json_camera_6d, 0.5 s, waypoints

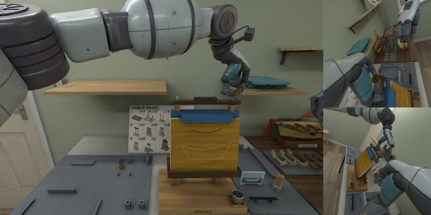R 511 33 442, -17 88 44, -81 -38 45, 34, tips 21 31 153, 33 85 154, 9 86 154. L 256 -45 539, -1 94 34, -82 19 -54, 14, tips 25 -34 134, 26 -80 135, 9 -56 81. Base. Head 0 20. Camera 1389, 0 -94 -34
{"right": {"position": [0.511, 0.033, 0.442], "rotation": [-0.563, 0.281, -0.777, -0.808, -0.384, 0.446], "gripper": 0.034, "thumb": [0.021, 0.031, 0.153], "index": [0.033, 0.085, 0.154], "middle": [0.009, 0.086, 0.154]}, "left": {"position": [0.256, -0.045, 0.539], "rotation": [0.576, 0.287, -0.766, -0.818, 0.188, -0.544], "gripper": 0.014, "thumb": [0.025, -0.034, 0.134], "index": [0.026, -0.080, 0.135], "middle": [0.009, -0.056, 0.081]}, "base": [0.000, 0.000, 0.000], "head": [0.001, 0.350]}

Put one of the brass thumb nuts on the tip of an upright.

{"right": {"position": [0.512, 0.033, 0.441], "rotation": [-0.563, 0.281, -0.777, -0.808, -0.385, 0.446], "gripper": 0.034, "thumb": [0.021, 0.031, 0.153], "index": [0.033, 0.084, 0.154], "middle": [0.009, 0.086, 0.154]}, "left": {"position": [0.256, -0.040, 0.540], "rotation": [0.576, 0.287, -0.766, -0.817, 0.189, -0.544], "gripper": 0.000, "thumb": [0.025, -0.037, 0.133], "index": [0.026, -0.078, 0.134], "middle": [0.009, -0.055, 0.081]}, "base": [0.000, 0.000, 0.000], "head": [-0.002, 0.351]}
